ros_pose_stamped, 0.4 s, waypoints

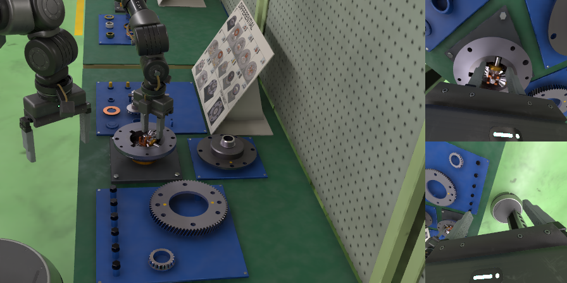R 420 -360 312, 0 0 -100, -73 -69 0, 110. L 564 81 83, 0 0 -100, 84 -55 0, 44. Base. Camera 707 -1318 987, 2 83 -55, 100 3 9
right_pose: {position: {x: 0.4200, y: -0.3601, z: 0.3115}, orientation: {x: -0.919, y: 0.395, z: -0.001, w: 0.000}}
right_gripper: {position: 0.1100}
left_pose: {position: {x: 0.5637, y: 0.0806, z: 0.0830}, orientation: {x: 0.880, y: 0.475, z: 0.002, w: 0.001}}
left_gripper: {position: 0.0440}
base: {forward: 0.0000, left: 0.0000, turn_left: 0.000}

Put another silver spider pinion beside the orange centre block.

right_pose: {position: {x: 0.4198, y: -0.3599, z: 0.3118}, orientation: {x: -0.919, y: 0.395, z: -0.001, w: 0.000}}
left_pose: {position: {x: 0.5511, y: 0.1209, z: 0.1171}, orientation: {x: 0.903, y: 0.431, z: 0.002, w: 0.001}}
left_gripper: {position: 0.0470}
base: {forward: -0.0007, left: 0.0000, turn_left: 0.000}
